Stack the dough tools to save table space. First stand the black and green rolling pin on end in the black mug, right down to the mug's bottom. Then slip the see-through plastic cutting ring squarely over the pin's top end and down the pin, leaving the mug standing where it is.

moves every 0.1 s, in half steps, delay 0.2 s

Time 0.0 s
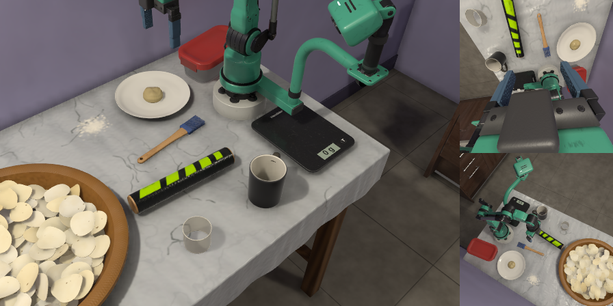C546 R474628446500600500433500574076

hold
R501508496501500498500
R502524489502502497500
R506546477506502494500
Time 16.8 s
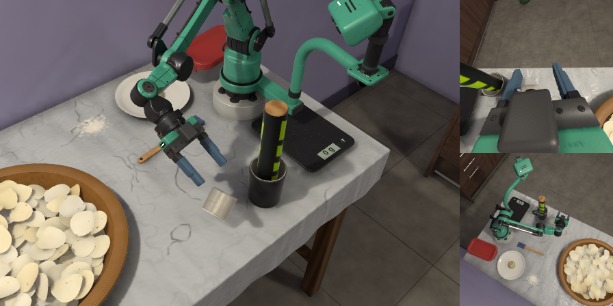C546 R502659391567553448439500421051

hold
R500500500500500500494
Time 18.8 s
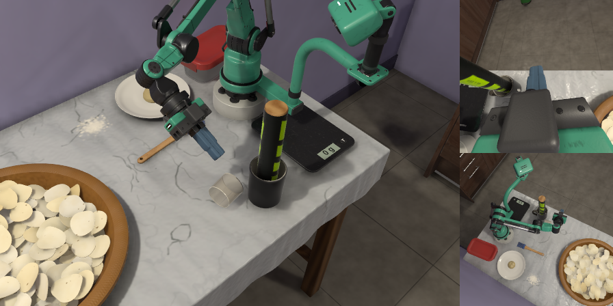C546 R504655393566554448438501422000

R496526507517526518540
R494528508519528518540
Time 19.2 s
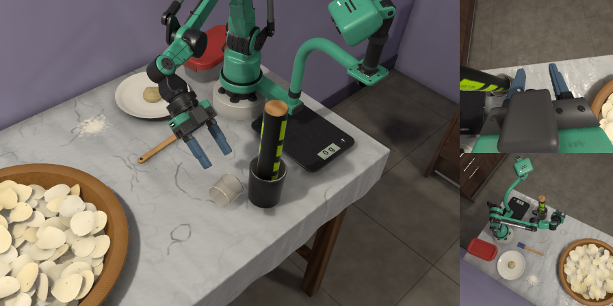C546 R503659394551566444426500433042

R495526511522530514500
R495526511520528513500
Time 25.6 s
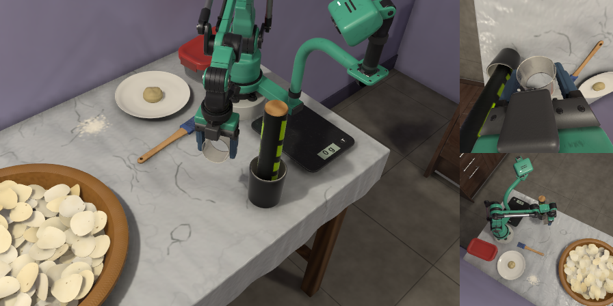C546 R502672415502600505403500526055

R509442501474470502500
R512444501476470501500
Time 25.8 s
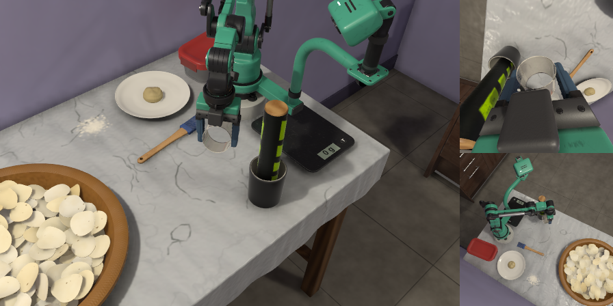C546 R502663415500600495401500513055

R514448500477470499500
R516450501475470498500
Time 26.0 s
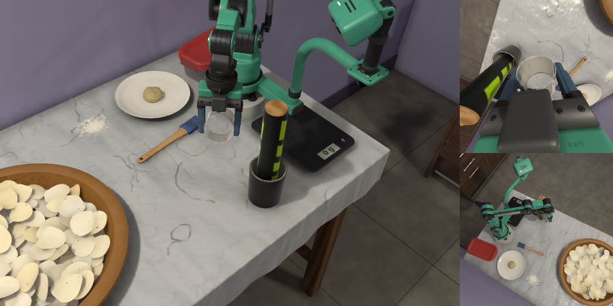C546 R503657415500599485400500501055

R517450499475470498500
R520454499476472496500
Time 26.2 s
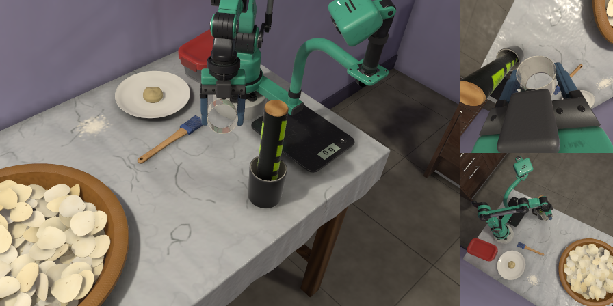C546 R505652415503597477400500490055

R523456501476472493500
R526460501475470491500
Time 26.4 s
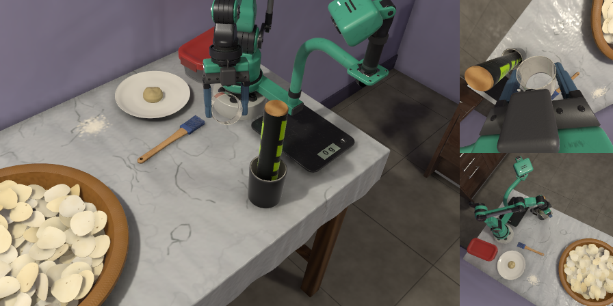C546 R507646415506595469402500480055

R527460499475470491500
R527464499476470489500
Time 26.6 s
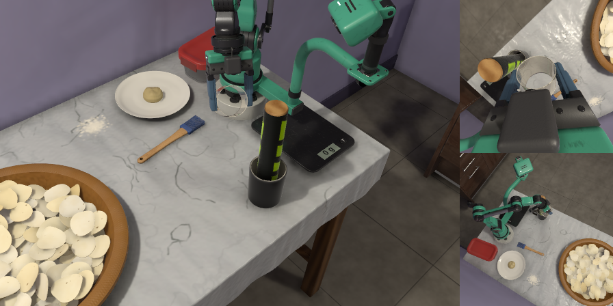C546 R509643415510593464404500473055

R529468500477472487500
R531472501477472487500
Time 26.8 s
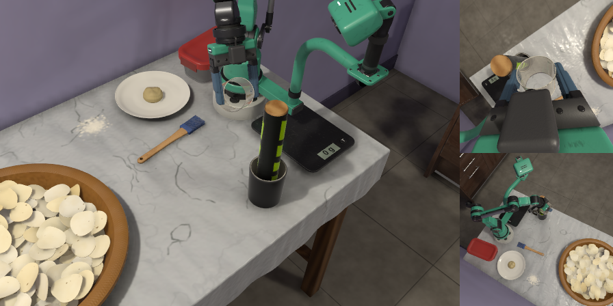C546 R512638415520587456408500460055

R531474501479472488500
R531478501478470486500
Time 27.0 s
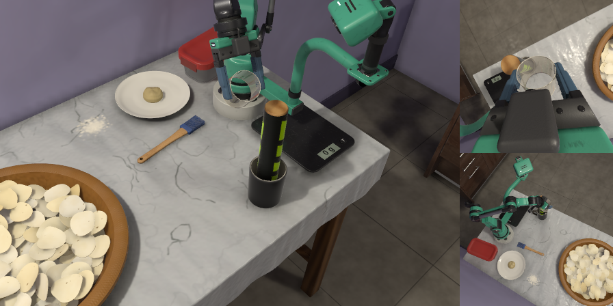C546 R515635415528582451413501450055

R531482501479470484500
R531486501481472482500
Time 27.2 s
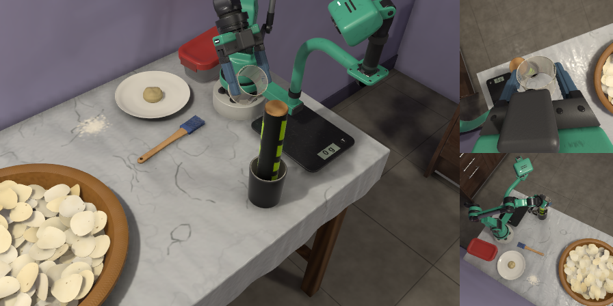C546 R518632415537577448419500442055

R531490501482472481500
R529494503483472479500
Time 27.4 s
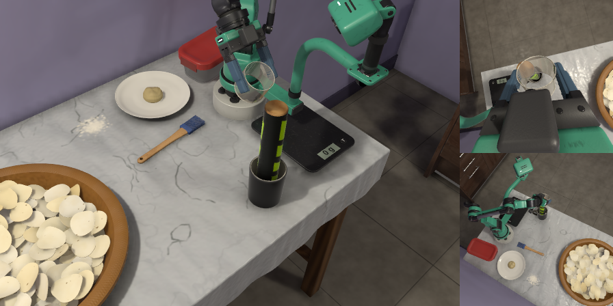C546 R522630415547571447426500433055

R529498503481472478500
R525504502483472479500
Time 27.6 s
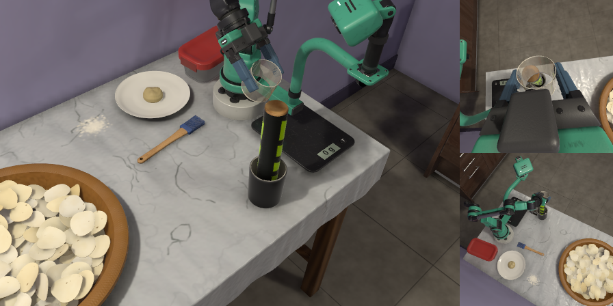C546 R525629415557563448433500426055

R522508503484472477500
R518512502487472477500
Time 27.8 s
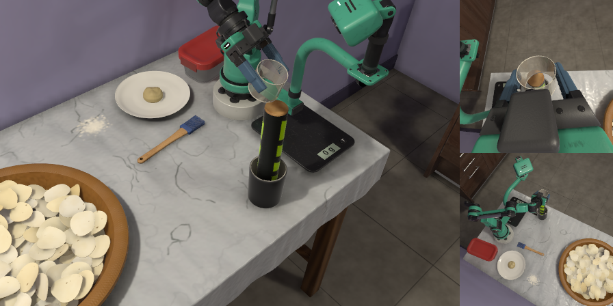C546 R528629416567555450440500420055

R515516503488474478500
R508516503491480482500
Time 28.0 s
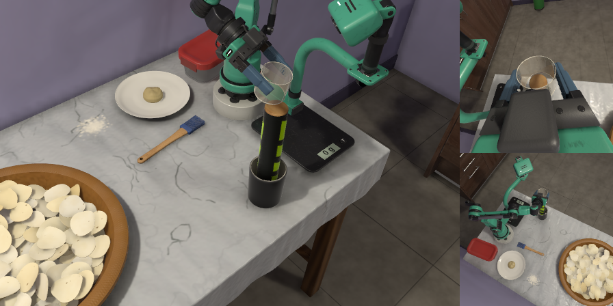C546 R530630416576547455449500414055

R505512503494484487500
R502506501497492493500
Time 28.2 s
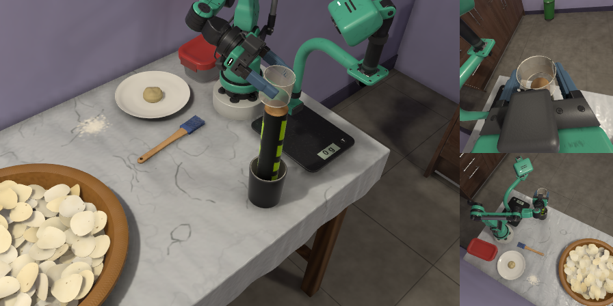C546 R531632416583539460457500410055

hold
hold
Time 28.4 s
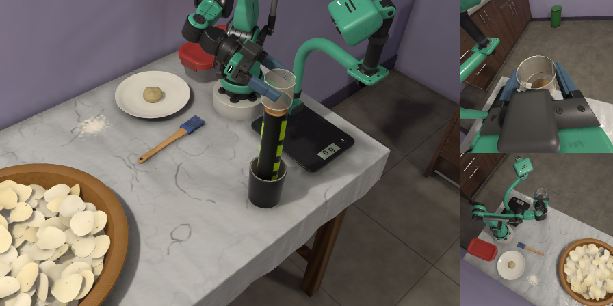C546 R532633416587534464461500408055

R500512500
R500524500
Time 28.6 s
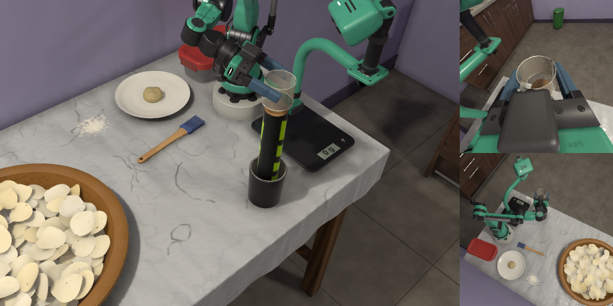C546 R532633416587534464461500408055

R500530500
R500532500
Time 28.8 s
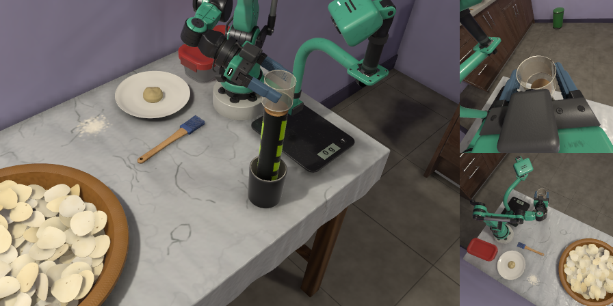C546 R532635416587534464461500408055

R500542500
R500556500
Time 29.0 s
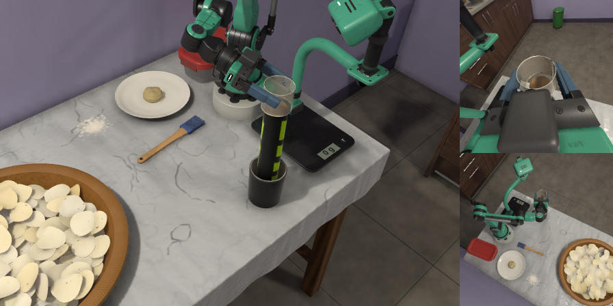C546 R532638416587534464461500408055

R500570500
R500580500
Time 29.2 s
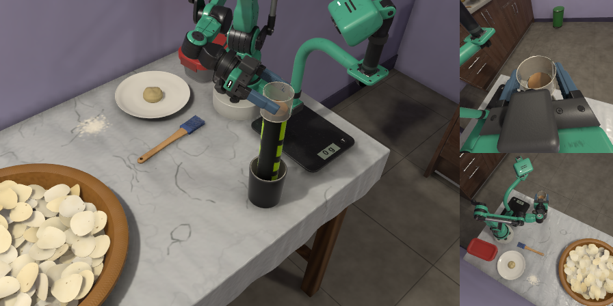C546 R532643416587534464461500408055

R500586500
R500588500
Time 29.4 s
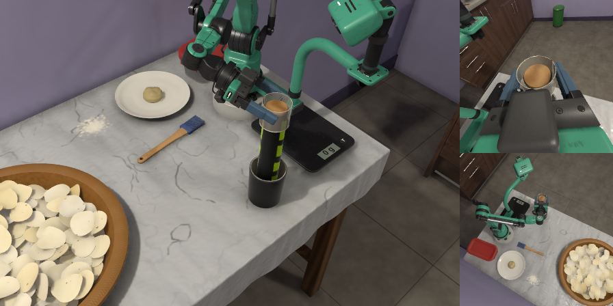C546 R532648416587534463461500408055

R500588500
R500586500
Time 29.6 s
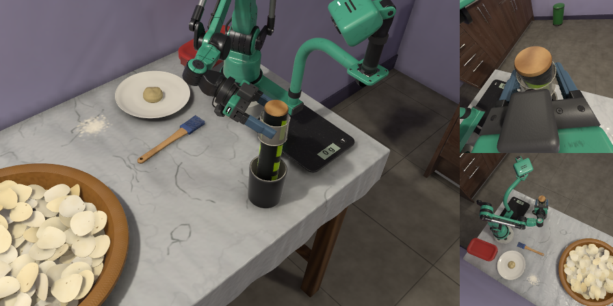C546 R532660416587534463461500408055

R500582500
R500576500
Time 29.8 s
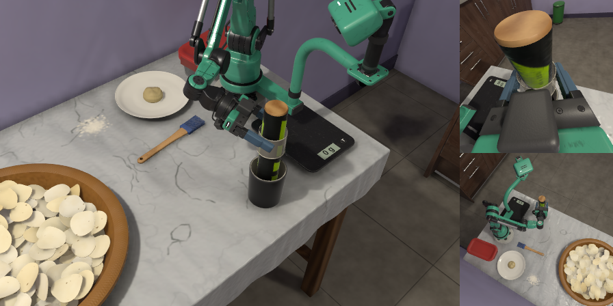C546 R532669416587534463461500408055

R500560500
R499542502
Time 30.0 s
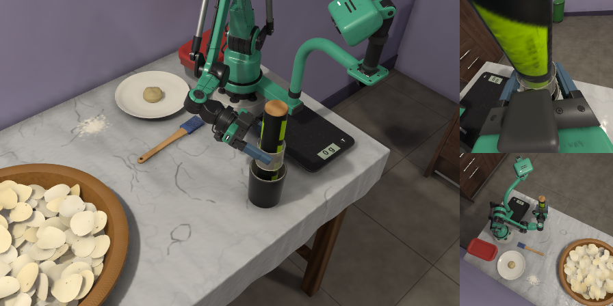C546 R532677416587534463461500408055

R499520502
hold
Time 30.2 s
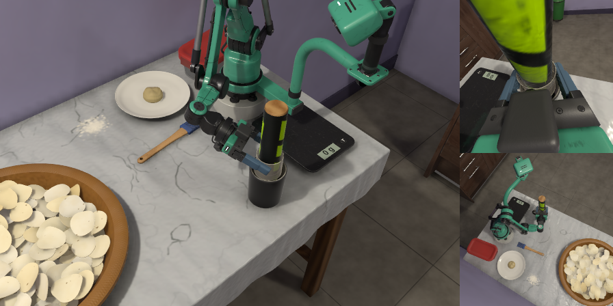C546 R532683416587534463461500408055

hold
R500500500500500500515
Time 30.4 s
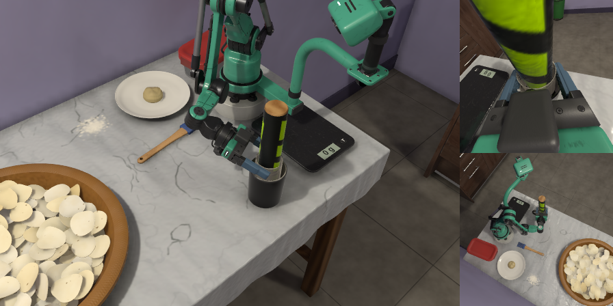C546 R532685416587534464461500408055

hold
hold
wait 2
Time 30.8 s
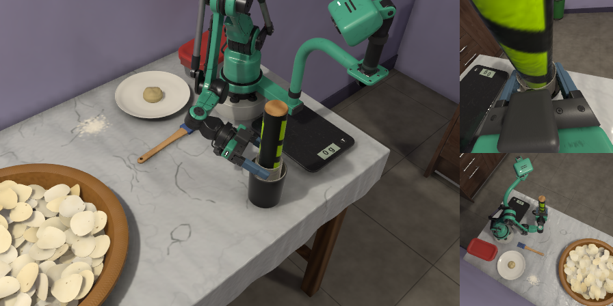C546 R532685416587534464461500408055

hold
R498500499
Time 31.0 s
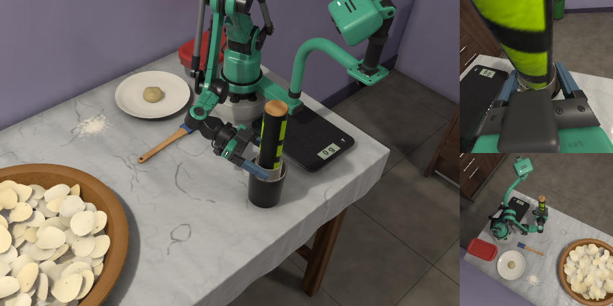C546 R532685416587534464461500408070

R488494504
R476488511
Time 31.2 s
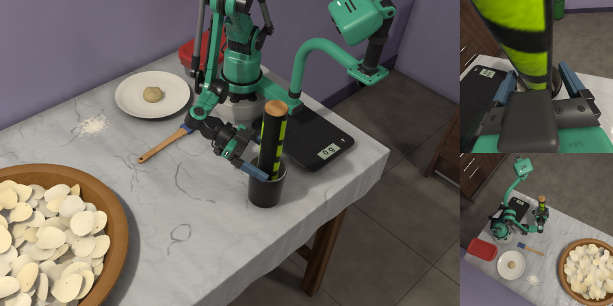C546 R532685416587534464461500408070

R460476517
R447464522
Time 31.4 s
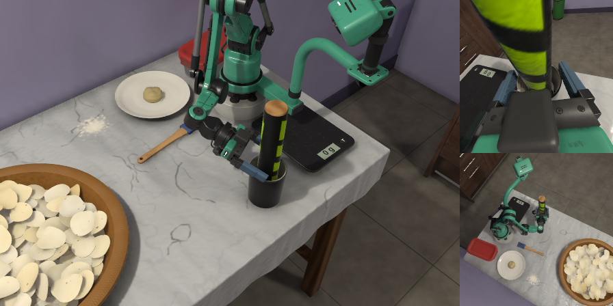C546 R530684417587534463461500408070

R441452523
R446450524
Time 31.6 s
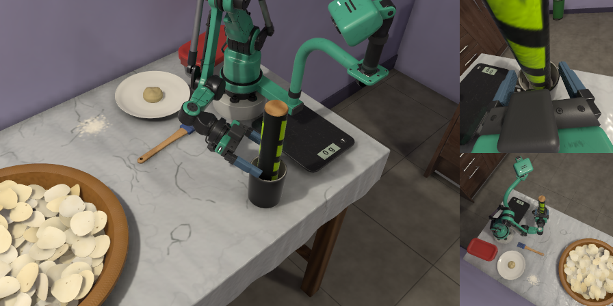C546 R525681419587534463461500408070

R460460517
R473472511
